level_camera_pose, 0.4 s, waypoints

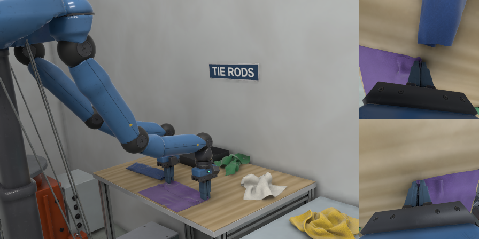R 41 670 1572, -4 100 -3, -79 -5 -61, 8. L -108 668 1784, -4 100 -3, 79 5 61, 7. Base. Camera 1544, -2 22 98, 100 9 0
R510667643496600497421495439008 L473667696496600497579505561007 B500500500

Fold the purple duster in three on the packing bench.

R510668642496600497421495439007 L472668696496600497579505561007
